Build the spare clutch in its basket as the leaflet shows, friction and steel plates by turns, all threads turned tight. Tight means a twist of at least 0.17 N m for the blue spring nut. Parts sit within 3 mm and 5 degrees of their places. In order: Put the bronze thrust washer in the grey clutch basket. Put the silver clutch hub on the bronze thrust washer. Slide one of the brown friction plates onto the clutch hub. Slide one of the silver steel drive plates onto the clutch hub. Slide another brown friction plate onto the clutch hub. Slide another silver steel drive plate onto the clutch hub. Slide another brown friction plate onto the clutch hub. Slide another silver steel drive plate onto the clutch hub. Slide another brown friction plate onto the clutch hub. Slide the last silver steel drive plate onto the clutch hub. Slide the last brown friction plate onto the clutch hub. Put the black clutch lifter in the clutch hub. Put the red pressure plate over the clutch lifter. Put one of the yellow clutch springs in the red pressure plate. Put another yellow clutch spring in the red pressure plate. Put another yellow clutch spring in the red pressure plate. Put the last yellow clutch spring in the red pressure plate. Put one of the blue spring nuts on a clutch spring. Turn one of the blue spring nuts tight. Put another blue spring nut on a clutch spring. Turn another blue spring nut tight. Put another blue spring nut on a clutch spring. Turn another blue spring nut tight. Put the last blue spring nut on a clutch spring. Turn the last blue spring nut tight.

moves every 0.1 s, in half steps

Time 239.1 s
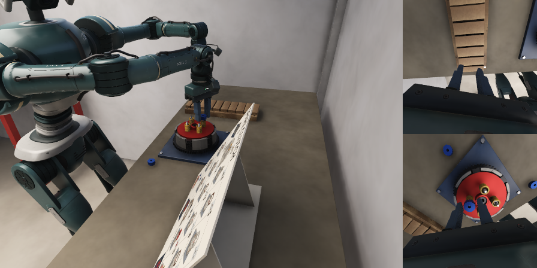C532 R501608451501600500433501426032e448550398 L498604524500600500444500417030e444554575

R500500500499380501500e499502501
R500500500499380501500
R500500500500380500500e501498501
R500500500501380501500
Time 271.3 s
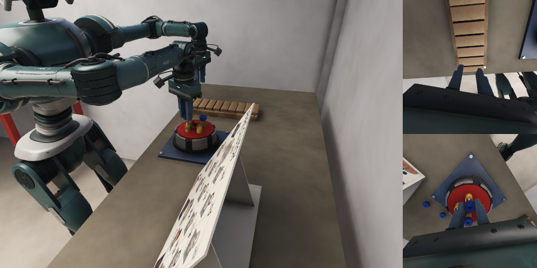C532 R487604444500600500431500573023e446548381 L498603524500600500444500417030e444553575

hold
hold
R501504499
R501508499
R500512497e501500501
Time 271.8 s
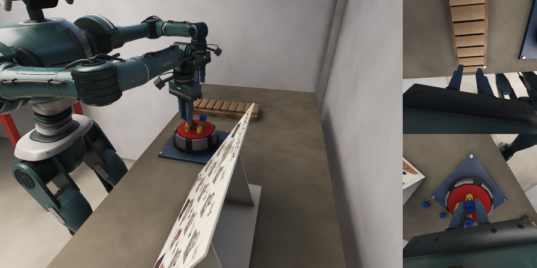C532 R487605444500600500431500573023e446549382 L498603524500600500444500417030e444553575

R500512497500498500500e498498496
R501508499
R501506499
R500504500
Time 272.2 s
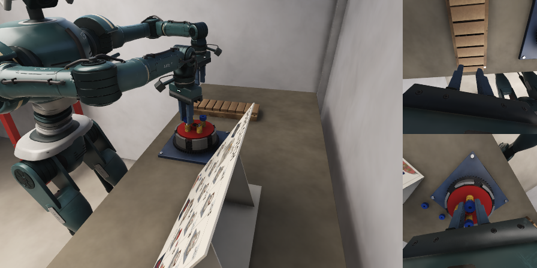C532 R487607444500600500431500572023e446549381 L498604524500600500444500417030e444553575

hold
hold
hold
R500500500500510500500
R500502500500526500500
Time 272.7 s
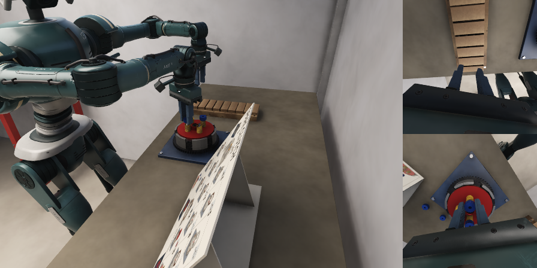C532 R487607444500600500435500576023e446549381 L498604524500600500444500417030e444553575

R500504500500542500500
R500504500500556500500
R500504500499570499500
R500504497499584499500
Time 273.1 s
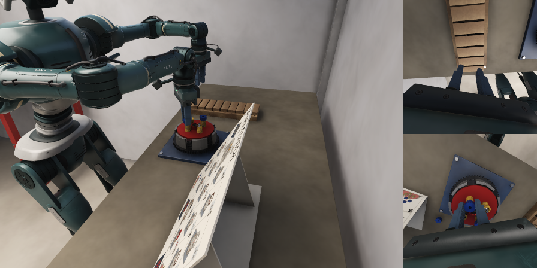C532 R487608444500600500475500597023e446550381 L498603524500600500444500417030e444553575

R500502497499594499500
R500504497500596500500
R501504499500596500500
R501504499497596500500
